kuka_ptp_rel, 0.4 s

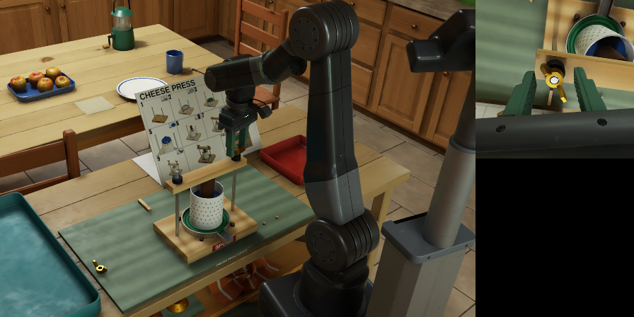R joints -15 24 93 0 63 167, 490 47 256, 0 0 -100, -47 88 0, 43. Torso joints 537. Base. Camera -659 626 1044, 75 -38 -54, -42 -91 6

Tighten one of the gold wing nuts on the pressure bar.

PTP_REL {A1 0.05, A2 -0.05, A3 0.00, A4 0.00, A5 0.10, A6 -1.89}
GRIP(55.6)
